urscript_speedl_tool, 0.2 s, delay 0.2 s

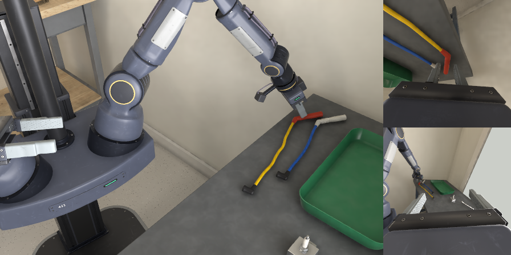R -252 440 507, 98 7 21, 22 -33 -92, 110. L 332 739 957, 48 87 13, -25 0 97, 33. Camera 1634, -1 65 76, 100 1 0

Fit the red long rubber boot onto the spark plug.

speedl(in_tool([0.000, 0.000, 0.000, 0.00, 0.00, 0.00]), a=5) # right
rq_move(0) # right
speedl(in_tool([0.010, -0.003, 0.035, 0.00, 0.00, 0.00]), a=5) # left
rq_move(179) # left
